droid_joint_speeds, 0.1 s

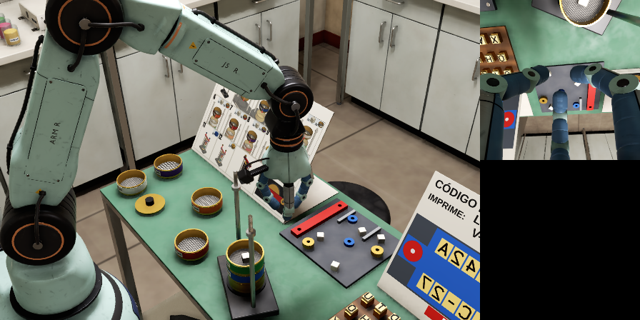R joints 23 13 111 2 52 -79, 402 -173 223, 0 -1 -100, 57 82 0, 27, tips 0 -22 146, 18 10 146, -18 10 146. Torso joints 321. Base. Camera -131 -763 922, 47 65 -59, 79 -61 -4

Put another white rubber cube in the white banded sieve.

[-0.02, 0.52, -0.32, -0.05, -0.20, -0.14, 0.79, 0.000, 0.000, 0.000, 0.000, 0.000, 0.000, 0.000, 0.000, 0.000, 0.000, 0.000, 0.000, 0.00]
